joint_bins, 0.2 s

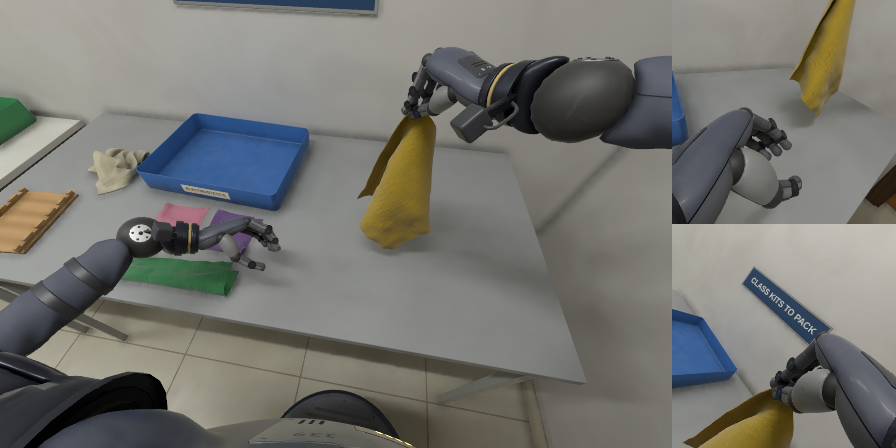R joints 124 45 -116 121 35 -30 83, 554 -35 412, 45 35 -82, 64 50 58, 0, tips 14 40 125, 22 48 125, 4 51 126, -13 47 122, -28 49 109. L joints -15 58 -1 117 108 -46 -6, 394 209 149, -18 -75 -64, -93 34 -13, 34, tips 15 -22 124, 21 -71 125, 4 -71 125, -13 -71 122, -28 -74 109. Torso joints 788. Base. Head 10 52. Camera 124 13 642, 60 11 -79, 17 -98 0

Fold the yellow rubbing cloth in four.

128 128 128 128 128 128 128 0 128 128 128 128 128 128 128 128 128 128 128 128 128 128 128 128 128 128 128 128 128 128 91 128 128 128 128 128 128 128 128 128 128 128 128 128 128 128 128 128 128 128 128 128
